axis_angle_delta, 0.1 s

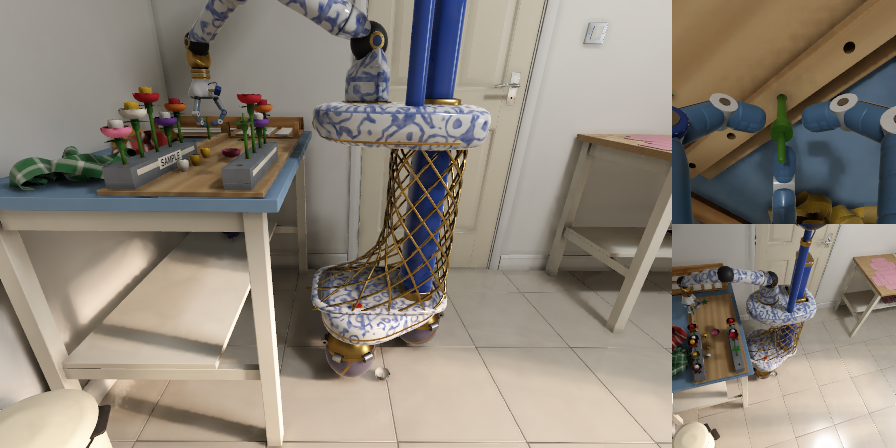R 601 -63 879, 1 1 -100, 94 34 1, 30, tips 0 -23 133, 20 11 133, -20 12 133. Base. Camera 167 1120 1015, -1 -92 -39, -100 1 1

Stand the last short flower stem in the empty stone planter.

position: 0.0 0.0 0.0; gripper: 2.5; thumb: 0.0 0.4 0.0; index: -0.3 -0.2 0.0; middle: 0.3 -0.2 0.0
